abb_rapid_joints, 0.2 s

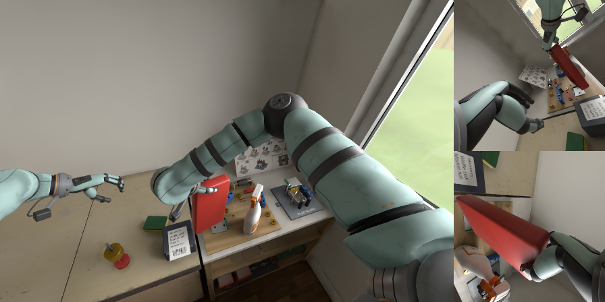R joints 101 31 -105 103 107 -121 110, 449 -136 1040, -13 -76 -63, 97 5 -25, 0, tips 11 31 103, 18 43 104, 3 42 102. L joints 53 54 -46 80 131 -62 -32, 543 166 1040, 3 -33 -94, -38 87 -31, 32, tips 13 -17 105, 18 -62 105, 3 -62 106. Torso joints 343. Base. Head -22 36. Camera 95 -31 1487, 73 -30 -62, -37 -93 2
T_ROB_R: MoveAbsJ [100.8,30.7,-104.7,102.7,107.3,-121.1,110.3], vmax, fine, tool0;
T_ROB_R: g_MoveTo 0.0;
T_ROB_R: Set_thumb [10.9,30.8,102.7];
T_ROB_R: Set_index [18.4,42.7,104.1];
T_ROB_R: Set_middle [3.1,42.2,102.1];
T_ROB_L: MoveAbsJ [52.6,53.6,-45.7,80.4,130.5,-61.9,-32.1], vmax, fine, tool0;
T_ROB_L: g_MoveTo 32.1;
T_ROB_L: Set_thumb [12.7,-17.2,104.6];
T_ROB_L: Set_index [17.7,-61.7,105.2];
T_ROB_L: Set_middle [3.3,-62.2,105.7];
Set_torso [343.3];
Set_base [0.0,0.0,0.0];
Set_head [-22.0,35.9];

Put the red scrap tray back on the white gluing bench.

T_ROB_R: MoveAbsJ [101.2,32.8,-104.0,109.0,98.9,-120.4,114.4], vmax, fine, tool0;
T_ROB_R: Set_thumb [13.2,58.8,87.7];
T_ROB_R: Set_index [16.8,32.8,99.7];
T_ROB_R: Set_middle [3.8,33.1,97.0];
T_ROB_L: MoveAbsJ [55.4,58.7,-49.2,86.0,129.0,-58.7,-22.7], vmax, fine, tool0;
T_ROB_L: g_MoveTo 32.6;
T_ROB_L: Set_thumb [12.8,-17.7,104.4];
T_ROB_L: Set_index [17.6,-61.6,105.6];
T_ROB_L: Set_middle [3.3,-62.2,105.3];
Set_torso [342.2];
Set_base [-0.1,0.0,0.0];
Set_head [-21.8,36.0];
